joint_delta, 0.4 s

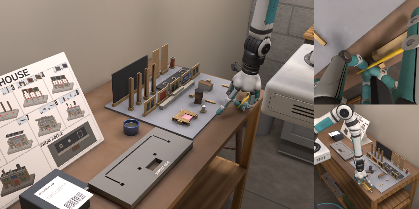R joints 42 48 127 69 4 70, 351 -241 11, 9 0 -100, -100 2 -9, 6, tips 0 -10 133, 112 -36 130, 7 9 134, -7 9 134, -112 -36 130. Torso joints 865. Base. Camera -16 952 690, 45 -74 -49, -84 -54 4

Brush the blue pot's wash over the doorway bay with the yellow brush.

R500500500515500485494t500507496i497501503m496495496r504495496l503501503 B500500500
